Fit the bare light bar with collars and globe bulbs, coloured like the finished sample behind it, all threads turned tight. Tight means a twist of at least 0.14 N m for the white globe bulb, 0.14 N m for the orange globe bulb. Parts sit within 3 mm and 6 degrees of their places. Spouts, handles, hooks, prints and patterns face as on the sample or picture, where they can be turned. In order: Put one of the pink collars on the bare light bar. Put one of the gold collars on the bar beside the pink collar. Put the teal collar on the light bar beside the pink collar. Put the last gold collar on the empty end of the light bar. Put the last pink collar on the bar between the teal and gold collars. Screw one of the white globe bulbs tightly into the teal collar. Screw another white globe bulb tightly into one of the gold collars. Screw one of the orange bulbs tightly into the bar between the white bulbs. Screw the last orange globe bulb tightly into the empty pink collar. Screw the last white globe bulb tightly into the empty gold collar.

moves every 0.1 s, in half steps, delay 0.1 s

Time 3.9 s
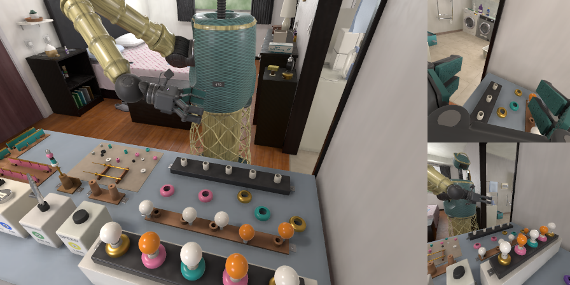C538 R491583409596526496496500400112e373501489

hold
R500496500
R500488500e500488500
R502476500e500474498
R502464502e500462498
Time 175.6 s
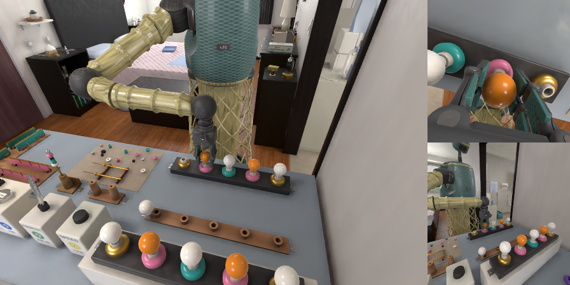C538 R490645415499600500407499538041e378583455

R504500499500534498500
R504500499500512498500
hold
hold
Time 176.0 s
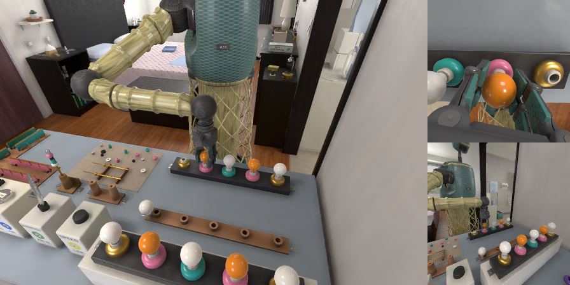C538 R490645415499600500414499552041e378584455

R502500500500500500500
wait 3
R502500500500494498513
R502500500500484498500
R502498500500462498500
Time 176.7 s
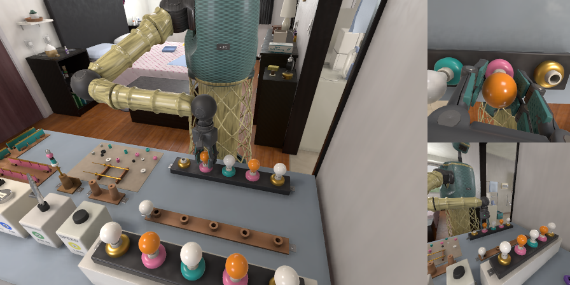C538 R491646415500600500413500549054e378584455

R500498500500440500500e497484494
R500500500500420500500
R502502502500406500500e498472488
R500498500498400500500e498474490
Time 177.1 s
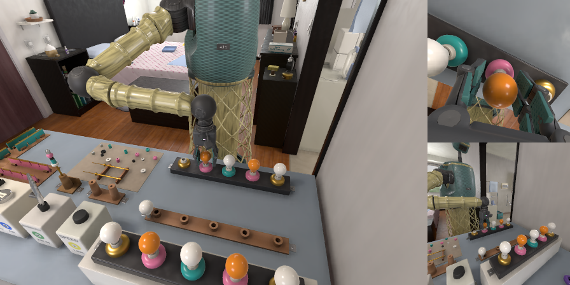C538 R491646415500600500400500502054e377580454

R500498500498398500500
R500498500500398500500e497472490
R502500500500400500500
R502500500500398500500e500474490
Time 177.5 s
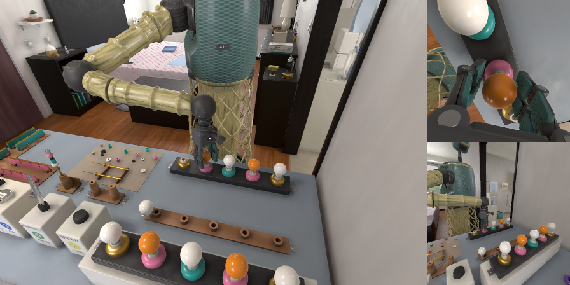C538 R491645415500600500433500426054e377572451

R500500500500398500500
R500498502500400500500e499476492
R500498500498400500500
R500500500498398500500e501476492
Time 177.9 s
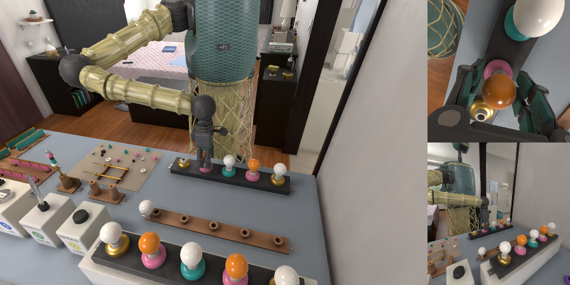C538 R491645415500600500493500400054e377568450

R502500500500398502500
R502500502500400502500e504476489
R500498500500400500500
R498500500500398500500e501478494
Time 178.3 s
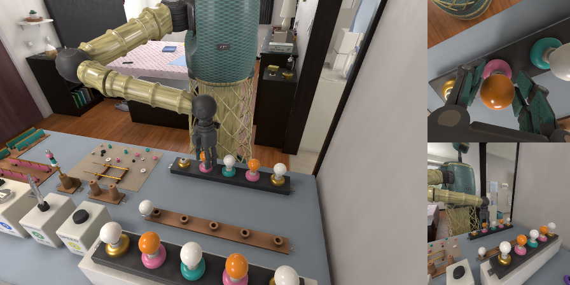C538 R491646415500600500564500423054e378562447

R500498500498398500500
R502500500498400500500e503480493
R500498500500400500500
R500500500500398500500e503478493
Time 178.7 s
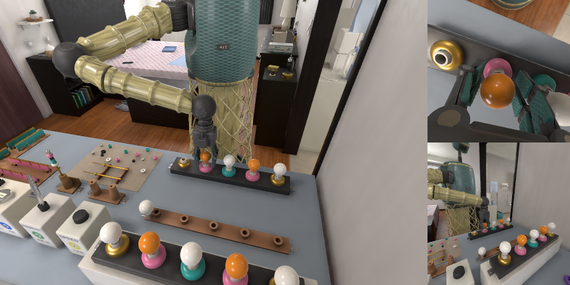C538 R491646415500600499599500488054e378557446

R500500500500398502500
R502500502500398502500e507480491
R502498500500402500500
R500498500500418500500
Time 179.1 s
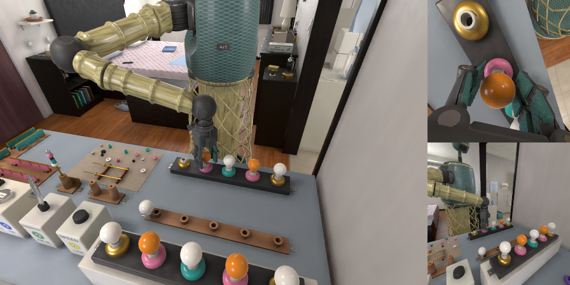C538 R491646415500600500580500561054e380552444

R500498500498440500500e500490498
R502500502500466500500
R500500502500488500500
hold
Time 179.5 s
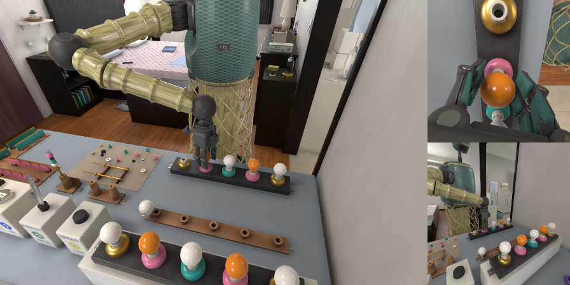C538 R491645415500600500551500586054e380550443

R500500500
R500500500500502500483
R502500500500506500500
R502500500500516500500
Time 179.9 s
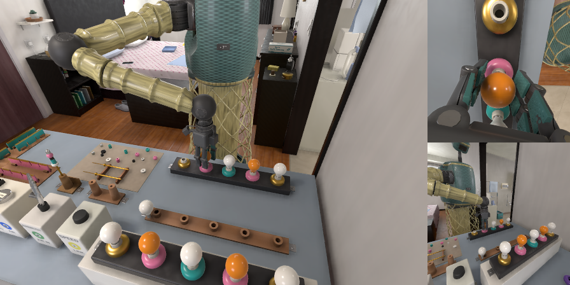C538 R490645415500600500552500585041e380550443

R502500502500538500500
R502500502500560500500e497516505
R502500502502582500495
R502500502502598500500e495524507
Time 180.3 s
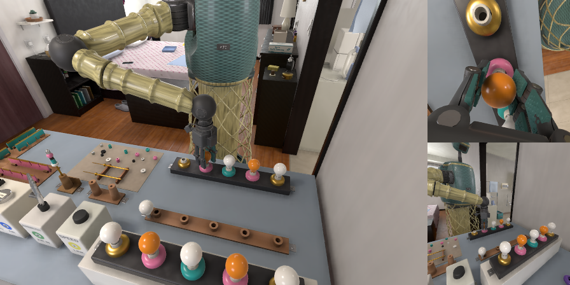C538 R490645415500600499578500563041e380551444

R502500502502604500500
R502500502502604498500e495524509
R502500502500606498500e494528511
R502500502502606498500
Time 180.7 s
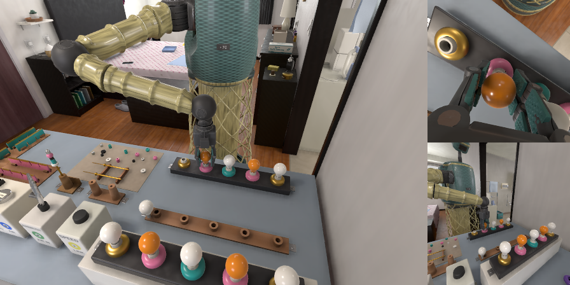C538 R490646415499600499598501481041e379557446

R504500501502606498500e494530511
R504500501500606498500
R504500501500606498500e496528511
R504500501500604498500
